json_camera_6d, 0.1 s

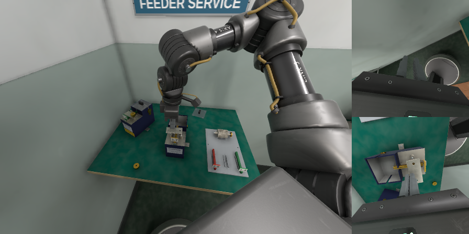R -13 34 495, -1 75 67, -5 66 -75, 1. L -335 134 157, -47 79 39, 65 1 76, 16. Base. Head -26 42. Camera 526, 0 -75 -66
{"right": {"position": [-0.013, 0.034, 0.495], "rotation": [0.999, 0.043, -0.031, -0.052, 0.664, -0.746], "gripper": 0.001}, "left": {"position": [-0.335, 0.134, 0.157], "rotation": [-0.593, -0.611, 0.524, 0.654, 0.013, 0.756], "gripper": 0.016}, "base": [0.000, 0.000, 0.000], "head": [-0.460, 0.726]}

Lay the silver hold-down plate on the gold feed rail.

{"right": {"position": [-0.006, 0.042, 0.505], "rotation": [0.990, 0.094, -0.102, -0.138, 0.659, -0.739], "gripper": 0.000}, "left": {"position": [-0.335, 0.134, 0.157], "rotation": [-0.593, -0.612, 0.523, 0.654, 0.012, 0.756], "gripper": 0.016}, "base": [0.000, 0.000, 0.000], "head": [-0.457, 0.726]}
